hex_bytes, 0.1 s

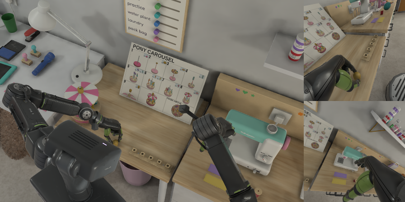R 243 968 604, 0 100 0, 72 0 70, 96, tips 15 -12 123, 21 106 124, 4 106 125, -13 107 122, -28 104 102. L -137 1339 817, 13 93 -34, -93 0 -36, 11, tips 15 -27 124, 15 -63 126, 7 -44 69, -10 -40 61, -21 -40 54. Base. Camera 1329, 2 78 62, 100 -3 0

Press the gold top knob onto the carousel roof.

800800800800800800000800800800800800800800800800800800800800800800819807775800800800FFF800800800800800800800800800800800800800800800800800800
